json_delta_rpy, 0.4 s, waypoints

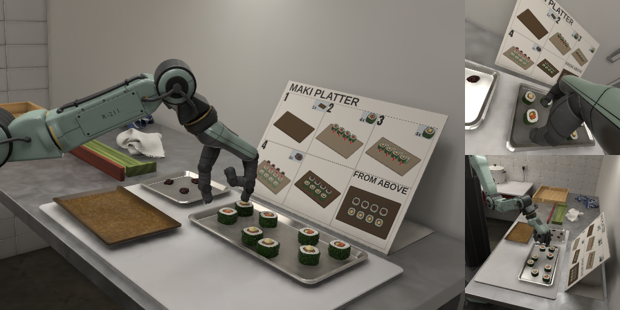R 690 -65 78, -1 0 -100, 100 0 -1, 38, tips 20 17 149, 20 95 150, 8 53 90, -13 49 80. Base. Camera 352 -1022 473, 32 90 -29, 95 -32 7

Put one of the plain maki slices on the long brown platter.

{"arm": {"position": {"x": 6.5, "y": 7.7, "z": -24.0}, "rotation": {"roll": 0.0, "pitch": -0.1, "yaw": 0.0}, "grip": 0.25, "thumb": {"thumb_x": -0.1, "thumb_y": 6.0, "thumb_z": -0.2}, "index": {"index_x": 0.1, "index_y": -8.0, "index_z": 0.0}, "middle": {"middle_x": 0.0, "middle_y": 0.4, "middle_z": 0.5}, "ring": {"ring_x": 0.2, "ring_y": 0.0, "ring_z": 0.9}}, "base": {"forward": -0.1, "left": 0.0, "turn_left": 0.0}}
